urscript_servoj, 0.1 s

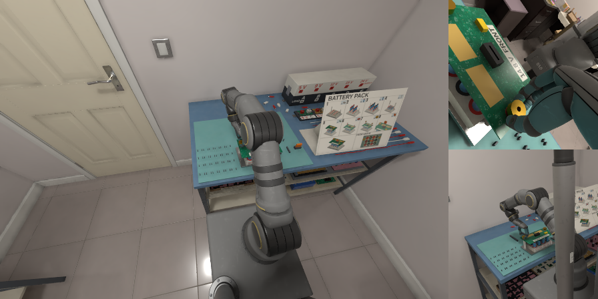R joints -3 40 0 74 -8 102 168, 453 -17 105, 0 0 -100, -96 -27 0, 18, tips 12 23 104, 18 54 105, 3 53 105. Torso joints 487. Base. Camera 13 146 651, 60 -11 -80, -18 -98 0
servoj([-0.0501, 0.6976, -0.0042, 1.2858, -0.1369, 1.7887, 2.9346])
rq_move(199)
set_thumb([0.012, 0.023, 0.104])
set_index([0.018, 0.054, 0.105])
set_middle([0.003, 0.053, 0.105])
set_torso([0.487])
set_base([0.000, 0.000, 0.0000])

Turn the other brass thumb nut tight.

servoj([-0.0688, 0.6773, 0.0080, 1.3205, -0.2069, 1.7584, 2.8420])
rq_move(193)
set_thumb([0.012, 0.022, 0.104])
set_index([0.017, 0.055, 0.105])
set_middle([0.003, 0.054, 0.105])
